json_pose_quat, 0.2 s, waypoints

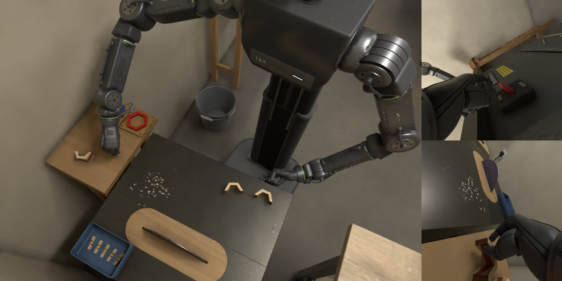R 515 -391 955, 21 -14 -97, 69 73 4, 0, tips 12 29 104, 14 46 106, 6 38 53, -8 34 48, -18 34 44. L 272 120 820, 96 -13 -26, 14 99 0, 0, tips 28 -65 79, 24 -92 102, 4 -33 53, -8 -31 49, -19 -31 46. Base. Camera 691 181 1878, -39 -30 -87, -58 81 -2
{"right": {"position": [0.515, -0.391, 0.955], "rotation": [0.123, 0.369, 0.921, -0.027], "gripper": 0.000, "thumb": [0.012, 0.029, 0.104], "index": [0.014, 0.046, 0.106], "middle": [0.006, 0.038, 0.053], "ring": [-0.008, 0.034, 0.048], "little": [-0.018, 0.034, 0.044]}, "left": {"position": [0.272, 0.120, 0.820], "rotation": [0.605, 0.056, 0.793, -0.042], "gripper": 0.000, "thumb": [0.028, -0.065, 0.079], "index": [0.024, -0.092, 0.102], "middle": [0.004, -0.033, 0.053], "ring": [-0.008, -0.031, 0.049], "little": [-0.019, -0.031, 0.046]}, "base": [0.000, 0.000, 0.000]}

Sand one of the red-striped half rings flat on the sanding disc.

{"right": {"position": [0.570, -0.366, 0.957], "rotation": [0.124, 0.482, 0.866, -0.042], "gripper": 0.001, "thumb": [0.014, 0.042, 0.100], "index": [0.016, 0.033, 0.101], "middle": [0.006, 0.038, 0.052], "little": [-0.018, 0.035, 0.043]}, "left": {"position": [0.272, 0.121, 0.820], "thumb": [0.028, -0.066, 0.079], "ring": [-0.008, -0.032, 0.049], "little": [-0.018, -0.031, 0.046]}}
